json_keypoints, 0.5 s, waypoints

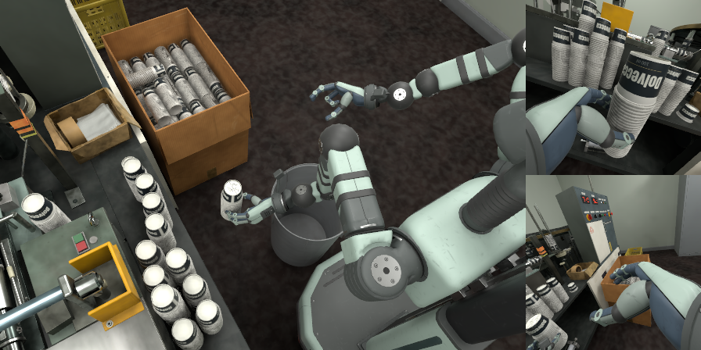R 504 25 908, 5 89 -45, 100 -4 3, 63, tips 13 1 105, 20 77 105, 5 77 105, -9 34 56. L 456 318 683, 79 46 -41, 50 -86 0, 53, tips 12 -6 104, 20 -73 106, 5 -71 105, -9 -36 47. Camera 28 545 1726, 40 -29 -87, -51 -86 5
{"right": {"points": [498.0, -81.6, 962.0, 462.5, 27.1, 906.8, 545.6, 23.7, 909.3], "thumb": [12.6, 1.4, 104.6], "index": [19.7, 77.1, 105.4], "middle": [5.2, 77.2, 105.2], "ring": [-8.6, 33.7, 55.8]}, "left": {"points": [361.7, 262.5, 732.9, 474.5, 286.1, 683.3, 437.7, 349.2, 683.3], "thumb": [12.3, -6.1, 104.4], "index": [19.9, -72.8, 105.6], "middle": [5.1, -70.6, 105.2], "ring": [-8.6, -36.5, 47.1]}}

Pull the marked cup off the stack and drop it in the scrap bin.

{"right": {"points": [535.1, 6.4, 948.9, 486.5, 93.2, 869.9, 569.1, 102.9, 873.6], "thumb": [12.8, 1.0, 104.4], "index": [19.7, 77.2, 105.4], "middle": [5.1, 77.4, 105.3], "ring": [-8.6, 34.4, 55.3]}, "left": {"points": [385.8, 249.7, 733.7, 498.3, 239.7, 683.7, 488.3, 297.4, 683.8], "thumb": [14.3, -22.0, 103.4], "index": [19.5, -65.2, 105.5], "middle": [5.0, -63.1, 104.2], "ring": [-8.6, -36.6, 47.2]}}
